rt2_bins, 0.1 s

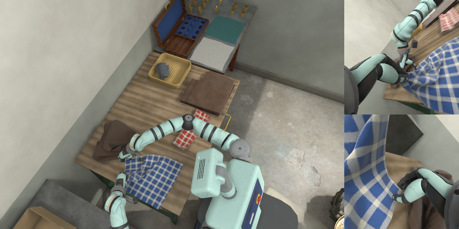R 703 21 813, -1 0 -100, 81 58 -1, 24, tips 13 22 104, 18 58 105, 3 58 106. L 613 135 932, 17 -27 -95, -50 81 -31, 0, tips 12 -34 105, 18 -38 104, 4 -39 105. Base. Camera 196 309 2148, 26 -43 -86, -89 -45 -5

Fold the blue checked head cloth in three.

0 128 128 128 128 128 128 179 128 128 128 128 128 128 128 128 128 128 128 128 128 128 128 255 128 128 128 128 128 128 128 128 128 128 128 128
